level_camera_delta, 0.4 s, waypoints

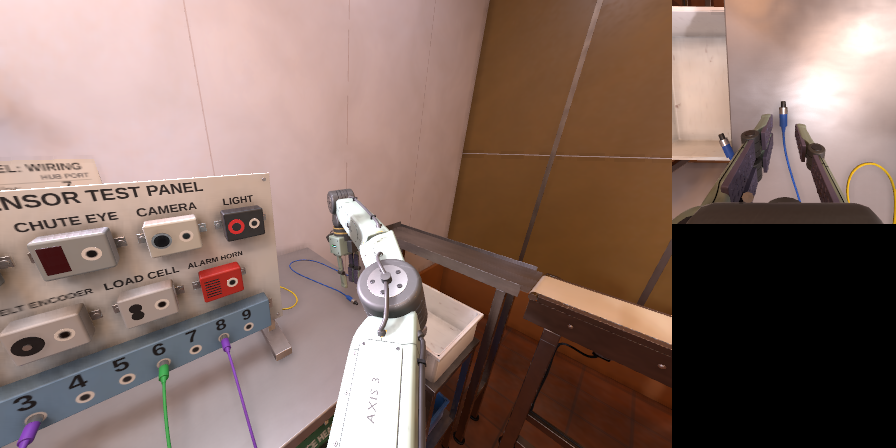R 41 395 603, 11 98 -14, -79 0 -62, 28. Base. Head -22 19. Camera 1353, 0 33 94, 100 0 0

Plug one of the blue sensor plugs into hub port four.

R501558502500500501500
